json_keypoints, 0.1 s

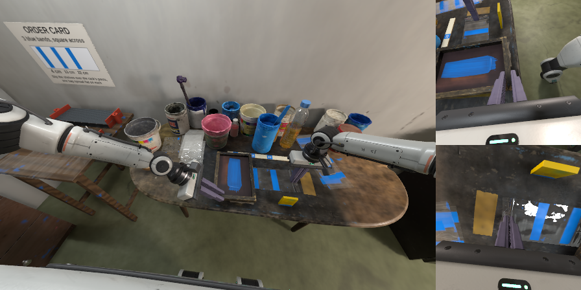R 508 -295 13, 0 0 -100, 1 100 0, 2. L 384 23 54, 2 -68 -74, -100 -2 0, 14. Base. Head 6 47. Camera 149 8 589, 68 7 -73, 10 -100 0
{"right": {"points": [507.9, -295.1, 132.9, 507.7, -305.9, 12.9, 507.9, -284.3, 12.9]}, "left": {"points": [382.0, 104.4, 142.1, 366.7, 22.9, 53.7, 401.0, 23.6, 53.8]}, "base": [0.0, 0.0, 0.000], "head": [0.098, 0.822]}

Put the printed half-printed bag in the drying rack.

{"right": {"points": [507.5, -296.2, 141.9, 506.8, -306.2, 21.9, 507.1, -286.2, 21.9]}, "left": {"points": [382.2, 104.5, 142.1, 374.3, 22.9, 53.8, 394.3, 23.3, 54.0]}, "head": [0.101, 0.820]}
